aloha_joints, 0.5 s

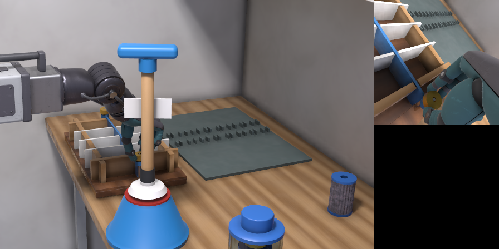R joints -9 88 44 15 -54 -24, 657 148 88, -1 2 -100, 88 47 0, 19, tips 14 29 122, 24 63 123, 5 63 123, -8 30 74, -16 31 64. Torso joints 622. Base. Camera 329 -1124 683, 30 88 -37, 95 -32 2
[-0.151, 1.544, 0.044, 0.264, -0.946, -0.417, 0.20, 0.014, 0.029, 0.122, 0.024, 0.063, 0.123, 0.005, 0.063, 0.123, -0.008, 0.030, 0.074, -0.016, 0.031, 0.064, 0.622, 0.000, 0.000, 0.000]

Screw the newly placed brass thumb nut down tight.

[-0.370, 1.546, 0.061, -0.559, -1.189, 1.109, 0.04, 0.017, 0.048, 0.115, 0.022, 0.052, 0.120, 0.006, 0.052, 0.118, -0.008, 0.028, 0.067, -0.015, 0.031, 0.059, 0.622, 0.000, 0.000, 0.000]
